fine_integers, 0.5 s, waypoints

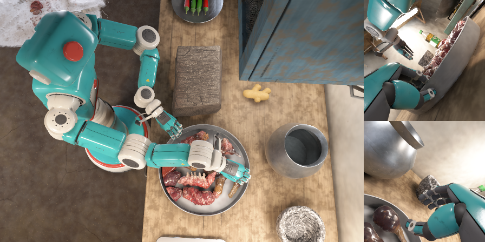R 566 -256 917, 31 -5 -95, 89 -34 30, 32, tips 10 10 82, 14 52 83, 2 52 82, -9 53 80, -19 53 73. L 370 -141 826, 47 -44 -77, -53 55 -64, 0, tips 10 -26 81, 16 -36 84, 3 -36 83, -8 -39 80, -18 -40 72. Camera 413 -349 1763, -2 27 -96, 100 5 -1
56620,-25626,91705,23879,16542,3340,3242,989,994,8193,1436,5229,8297,216,5224,8244,-863,5257,8019,-1864,5297,7281,36994,-14125,82573,-10334,25086,-8940,7,1006,-2596,8146,1573,-3631,8363,295,-3555,8307,-789,-3924,7979,-1825,-4009,7224

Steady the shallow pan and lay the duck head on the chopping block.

57569,-26618,88000,25316,15049,5545,3870,992,625,8171,1432,5526,8274,221,5525,8224,-858,5560,7998,-1864,5697,7181,36920,-14062,82498,-10387,25080,-8984,0,1211,-3807,7653,1395,-2805,8060,297,-3001,8070,-784,-3880,7962,-2001,-3662,7139
